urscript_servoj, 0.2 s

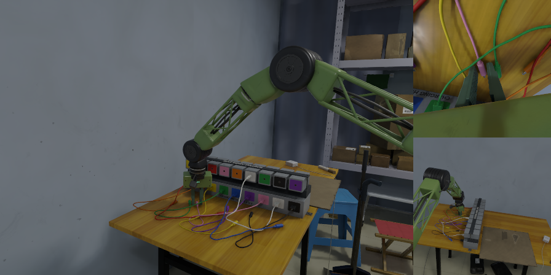R joints 5 58 75 -7 42 51, 1049 -112 2, 7 -9 -99, 78 62 0, 20. Torso joints 574. Base. Camera 457 751 472, 53 -83 -18, -84 -54 1
servoj([0.0929, 1.0194, 1.3135, -0.1195, 0.7374, 0.8952])
rq_move(205)
set_torso([0.574])
set_base([0.000, 0.000, 0.0000])

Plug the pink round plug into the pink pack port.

servoj([0.0928, 1.0222, 1.3134, -0.1196, 0.7339, 0.8957])
